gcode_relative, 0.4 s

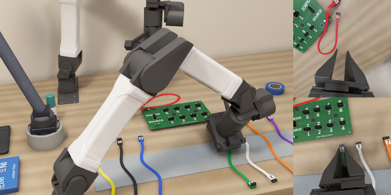R 462 -46 14, -7 59 -81, 99 12 0, 13. L 306 182 100, -4 -1 -100, -65 76 2, 26. Camera 131 -959 630, 14 87 -48, 98 -17 -2

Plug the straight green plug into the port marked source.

T1 G91 G1 X-14.3 Y5.7 Z23.6 A-7.9 B-7.2 C7.7 S2.9
T2 G91 G1 X28.3 Y37.5 Z6.7 A-1.6 B-0.1 C-15.6 S25.9
